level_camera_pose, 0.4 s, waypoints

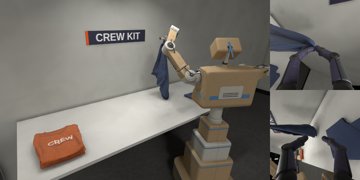R 868 554 1832, -87 39 31, 42 91 5, 39, tips 0 -28 146, 0 27 147. L 308 202 1839, -11 42 90, -5 -91 42, 0, tips 0 6 146, 0 -9 145. Base. Camera 1633, 0 37 93, 100 -1 0
R717638708413539531542591505039t500500500i500500500 L577551710489542590495409542000t500500500i500500500 B500500500

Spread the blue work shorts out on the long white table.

R717629708413539531542591505039 L577541710489542590495409542000t500472482i500537476
